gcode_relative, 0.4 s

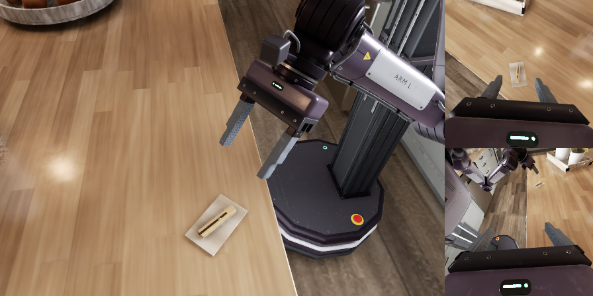R 392 -120 272, -13 82 -56, 99 12 -5, 110. L 447 434 139, 53 35 -77, 54 -84 0, 70. Camera 519 729 507, -8 -64 -76, -99 14 -1

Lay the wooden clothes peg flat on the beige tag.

T1 G91 G1 X0.1 Y0.1 Z0.0
T2 G91 G1 X-1.6 Y-1.1 Z2.7
